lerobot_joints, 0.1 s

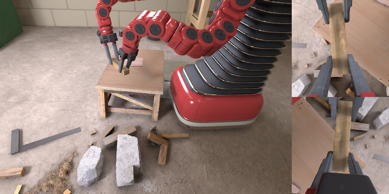R joints 8 25 -12 3 16 -31 -107, 632 34 385, -20 33 -92, 85 53 0, 31. L joints -15 7 30 24 -103 32 -32, 581 114 384, 21 -33 -92, -85 -53 0, 31. Torso joints 245. Camera 559 871 823, -10 -77 -63, -99 9 5
{"right_j1.pos": 7.8, "right_j2.pos": 25.2, "right_j3.pos": -11.7, "right_j4.pos": 2.5, "right_j5.pos": 16.0, "right_j6.pos": -31.1, "right_j7.pos": -106.8, "right_grip.pos": 39, "left_j1.pos": -15.3, "left_j2.pos": 7.0, "left_j3.pos": 30.5, "left_j4.pos": 24.3, "left_j5.pos": -103.3, "left_j6.pos": 31.7, "left_j7.pos": -32.5, "left_grip.pos": 39, "t1.pos": 245.3}

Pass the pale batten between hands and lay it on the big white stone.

{"right_j1.pos": 7.4, "right_j2.pos": 25.3, "right_j3.pos": -11.5, "right_j4.pos": 2.4, "right_j5.pos": 16.2, "right_j6.pos": -31.0, "right_j7.pos": -106.8, "right_grip.pos": 77, "left_j1.pos": -15.1, "left_j2.pos": 6.9, "left_j3.pos": 30.5, "left_j4.pos": 24.4, "left_j5.pos": -103.2, "left_j6.pos": 31.6, "left_j7.pos": -32.5, "left_grip.pos": 0, "t1.pos": 245.3}
